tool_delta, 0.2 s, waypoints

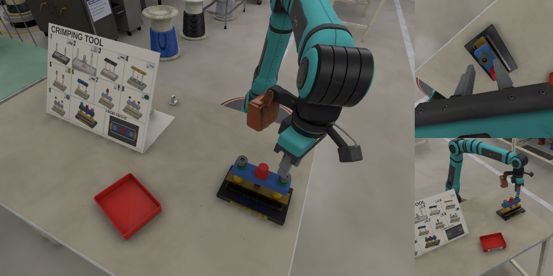R 190 406 305, 0 100 1, -75 0 -66, 36. Base. Camera 564, 2 73 69, 100 -3 0

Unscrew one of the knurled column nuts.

R502502524500501500500 B500500500
